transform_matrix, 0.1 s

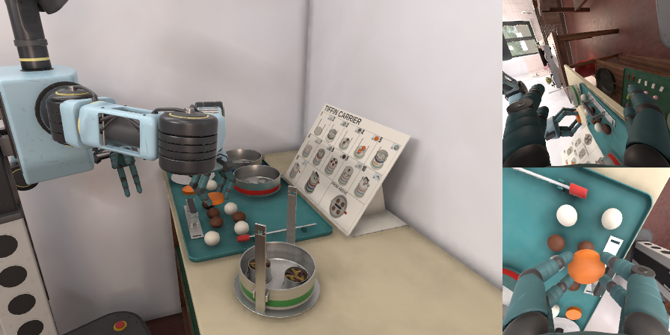R 364 -245 100, 1 2 -100, -100 2 -1, 34, tips 20 -25 130, 19 26 131, -19 26 131, -19 -25 131. L 218 5 107, -20 -89 -42, 27 36 -89, 112, tips 19 66 131, 19 -66 131, -19 -66 131, -19 66 131. Base. Camera -61 -971 523, 56 74 -38, 79 -61 -1
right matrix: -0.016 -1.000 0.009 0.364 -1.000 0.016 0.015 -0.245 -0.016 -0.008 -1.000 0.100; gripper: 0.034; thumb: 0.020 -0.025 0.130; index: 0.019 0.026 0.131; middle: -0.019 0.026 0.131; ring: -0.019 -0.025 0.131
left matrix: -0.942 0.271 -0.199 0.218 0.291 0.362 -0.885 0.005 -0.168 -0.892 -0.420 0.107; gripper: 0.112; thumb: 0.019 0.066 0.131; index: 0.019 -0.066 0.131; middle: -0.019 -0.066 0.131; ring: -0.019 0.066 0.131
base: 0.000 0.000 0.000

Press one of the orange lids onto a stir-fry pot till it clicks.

right matrix: 0.149 -0.989 0.000 0.351 -0.989 -0.149 0.010 -0.318 -0.010 -0.002 -1.000 0.097; gripper: 0.019; thumb: 0.019 0.001 0.119; index: 0.019 -0.017 0.107; middle: -0.019 -0.016 0.108; ring: -0.019 0.015 0.108
